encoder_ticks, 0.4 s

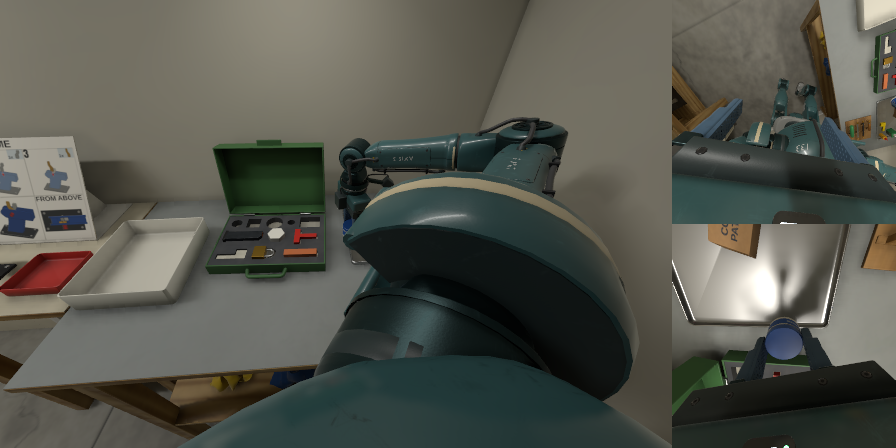R joints 88 105 -102 108 -94 76 -45, 285 -534 78, 1 0 -100, -76 65 -1, 47. L joints 166 29 -119 80 -29 115 -131, 309 169 563, 0 0 -100, 0 -100 0, 110. Torso joints 433. Base. Head -60 41. Camera 71 -73 519, 38 -66 -65, -87 -50 0
3052,3237,887,3277,978,2916,1530,47,3935,2373,697,2964,1720,3357,556,110,433,0,0,2048,1363,2511

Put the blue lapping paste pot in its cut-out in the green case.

3047,3063,932,3162,1005,2949,1289,40,3935,2373,697,2964,1719,3357,556,110,433,0,0,2048,1363,2511
